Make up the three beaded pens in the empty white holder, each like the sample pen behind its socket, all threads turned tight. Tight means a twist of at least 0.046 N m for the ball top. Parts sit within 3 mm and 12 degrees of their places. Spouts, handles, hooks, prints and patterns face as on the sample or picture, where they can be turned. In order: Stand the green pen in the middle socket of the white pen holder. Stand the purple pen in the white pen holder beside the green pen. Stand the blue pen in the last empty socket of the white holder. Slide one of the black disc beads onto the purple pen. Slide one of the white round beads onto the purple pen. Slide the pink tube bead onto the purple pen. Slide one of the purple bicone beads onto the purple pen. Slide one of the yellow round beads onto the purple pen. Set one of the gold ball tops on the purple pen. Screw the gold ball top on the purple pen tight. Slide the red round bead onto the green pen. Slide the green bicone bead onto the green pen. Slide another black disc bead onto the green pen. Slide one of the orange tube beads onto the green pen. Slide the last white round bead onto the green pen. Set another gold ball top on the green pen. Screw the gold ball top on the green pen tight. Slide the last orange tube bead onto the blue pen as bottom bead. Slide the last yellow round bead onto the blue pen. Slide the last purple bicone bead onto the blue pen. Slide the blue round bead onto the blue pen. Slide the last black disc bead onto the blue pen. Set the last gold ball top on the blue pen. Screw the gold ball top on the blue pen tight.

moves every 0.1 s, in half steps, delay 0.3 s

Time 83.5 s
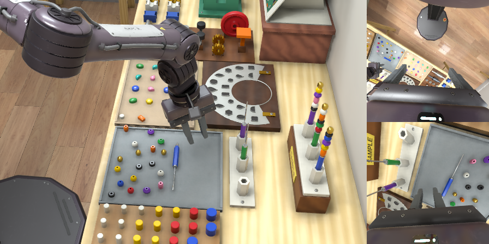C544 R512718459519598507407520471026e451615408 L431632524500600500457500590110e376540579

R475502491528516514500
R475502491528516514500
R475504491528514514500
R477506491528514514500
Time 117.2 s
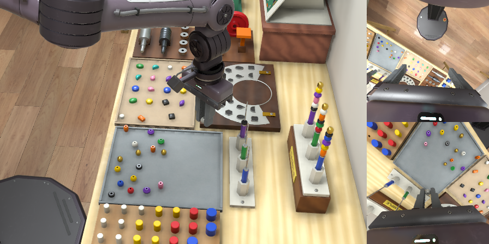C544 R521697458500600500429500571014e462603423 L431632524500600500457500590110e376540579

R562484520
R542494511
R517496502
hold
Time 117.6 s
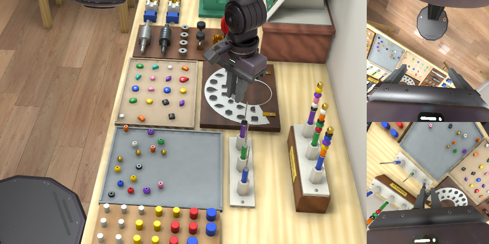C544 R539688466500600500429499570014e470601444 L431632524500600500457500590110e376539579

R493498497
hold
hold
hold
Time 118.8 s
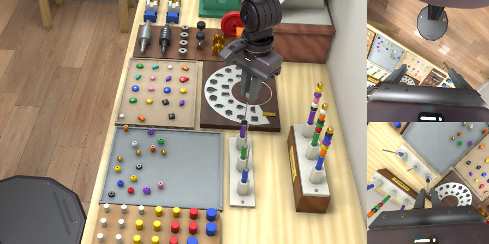C544 R542690466500600500429500571014e471603448 L431632524500600500457500590110e376539579

R494526501
R494538499
R496546499
R496546499
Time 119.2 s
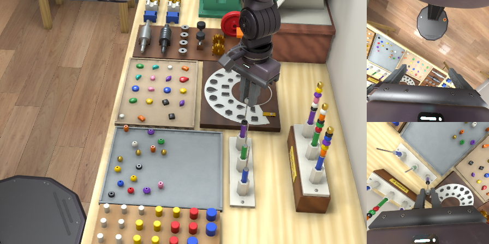C544 R542695466500600500429500571014e471606449 L431632524500600500457500590110e376539579

R494538501
R494528501
R494512501
hold
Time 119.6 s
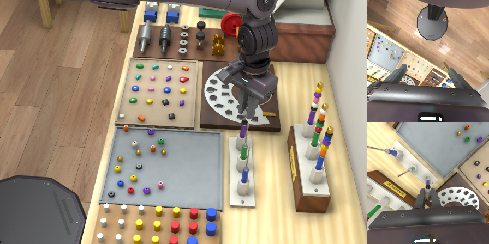C544 R542706466500600500429500571014e472613452 L431632524500600500457500590110e376539579

R494498499
hold
hold
hold
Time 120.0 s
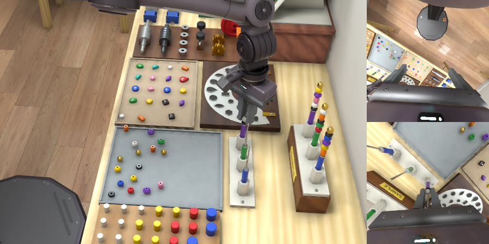C544 R542708466500600500429500571014e471614453 L431632524500600500457500590110e376539579

R492498502500500500511
hold
R494498499
hold
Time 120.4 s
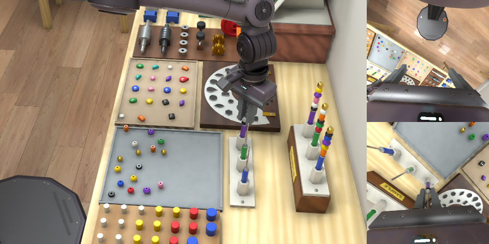C544 R542708466500600500429500571014e471614453 L431632524500600500457500590110e376539579

hold
hold
R494488501
R494470501
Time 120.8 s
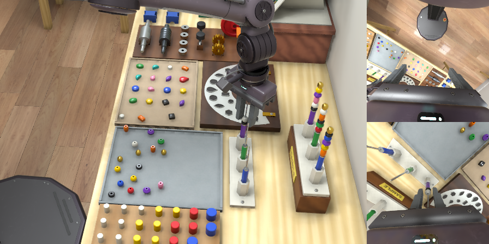C544 R542708466500600500429500571025e471614453 L431632524500600500457500590110e376539579

R492446500
R492420500
R479426488e495452462
R453462474
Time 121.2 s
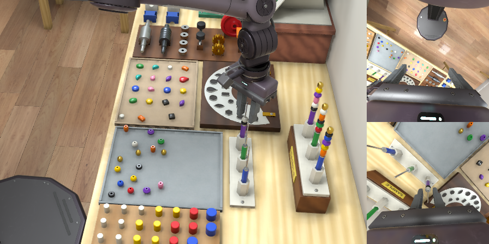C544 R542702466500600500429500570025e471610451 L431632524500600500457500590110e376539579

R433502460
R426528454
R421544453
R421548453
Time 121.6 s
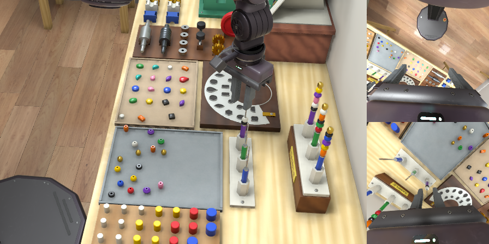C544 R534694461500600500429500571025e467602434 L431632524500600500457500590110e376539579

R421546453
R419546453
R421548451
R423548450
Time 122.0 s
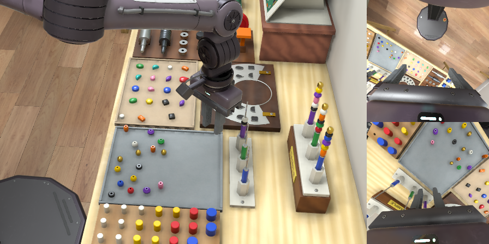C544 R515706448500600500429500571025e457606415 L431632524500600500457500590110e376539579

R425548452
R428552455
R443550466
R467542483
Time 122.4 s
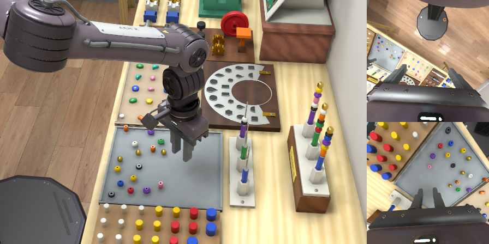C544 R500715438500600500429500571025e446609403 L431632524500600500457500590110e376539579

R486528493
R496510499
hold
hold
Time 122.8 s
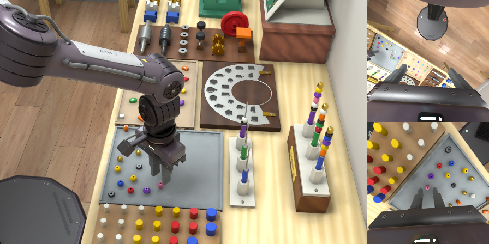C544 R492725433500600500429500571025e442611400 L431632524500600500457500590110e376539579

hold
hold
hold
hold
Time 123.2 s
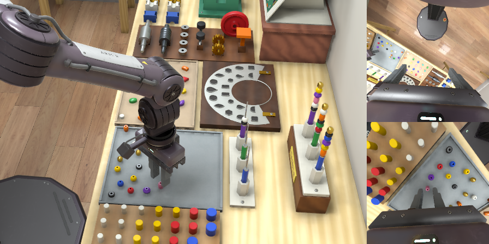C544 R492725433500600500429500571025e442611400 L431632524500600500457500590110e376539579

R498512500
R498524500
R496528501
R498524500
R498514499
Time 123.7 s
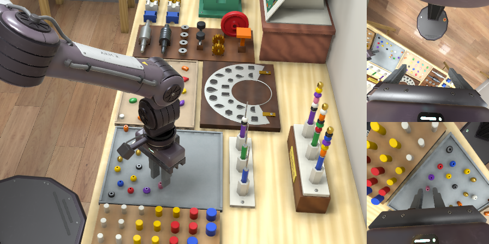C544 R492727433500600500429500571025e444612401 L431632524500600500457500590110e376539579

hold
R496498501
R496498501500500498484
hold
